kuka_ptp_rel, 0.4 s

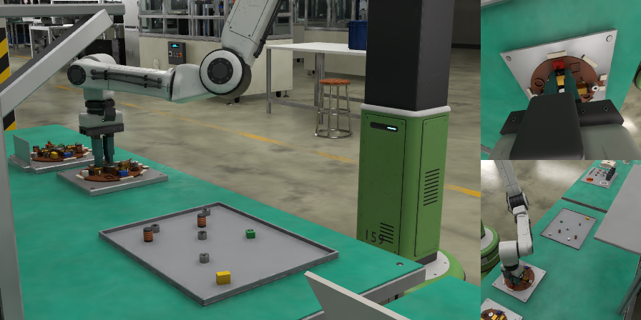R joints 7 20 47 82 -14 -96 38, 630 -343 37, 0 0 -100, -100 2 0, 16. Torso joints 602. Base. Camera 1264 1003 411, -60 -76 -25, -78 62 -1

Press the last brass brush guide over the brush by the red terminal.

PTP_REL {A1 -0.53, A2 -0.15, A3 0.07, A4 2.26, A5 -0.06, A6 -2.10, A7 -0.15}
GRIP(31.5)
